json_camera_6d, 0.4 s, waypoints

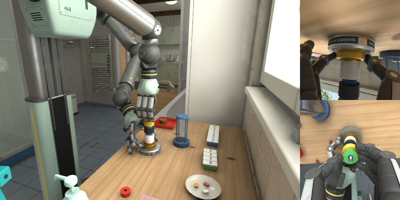R -3 60 702, 0 97 26, -37 24 -90, 29, tips 0 -23 145, 23 19 146, 0 24 147, -23 19 146. L -10 168 735, 53 75 -40, 74 -18 65, 52, tips 0 37 144, 23 -78 145, 0 -33 146, -23 -78 145. Base. Camera 385, 0 -97 -25
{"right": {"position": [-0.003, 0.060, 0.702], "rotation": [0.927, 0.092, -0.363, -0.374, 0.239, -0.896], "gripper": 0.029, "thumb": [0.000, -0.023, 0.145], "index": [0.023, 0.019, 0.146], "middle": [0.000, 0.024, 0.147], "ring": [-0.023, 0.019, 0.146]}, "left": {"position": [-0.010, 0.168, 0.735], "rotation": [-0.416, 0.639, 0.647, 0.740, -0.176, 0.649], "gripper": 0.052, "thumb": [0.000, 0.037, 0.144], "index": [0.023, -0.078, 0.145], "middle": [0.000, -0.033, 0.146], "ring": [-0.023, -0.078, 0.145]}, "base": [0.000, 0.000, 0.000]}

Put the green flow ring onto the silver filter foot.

{"right": {"position": [-0.003, 0.061, 0.703], "rotation": [0.922, 0.095, -0.375, -0.387, 0.237, -0.891], "gripper": 0.029, "thumb": [0.000, -0.023, 0.146], "index": [0.023, 0.019, 0.146], "middle": [0.000, 0.025, 0.147], "ring": [-0.023, 0.020, 0.146]}, "left": {"position": [-0.011, 0.171, 0.736], "rotation": [-0.416, 0.635, 0.651, 0.742, -0.177, 0.647], "gripper": 0.037, "thumb": [0.000, 0.005, 0.134], "index": [0.023, -0.078, 0.145], "middle": [0.000, 0.012, 0.127], "ring": [-0.023, -0.078, 0.145]}, "base": [0.000, 0.000, 0.000]}
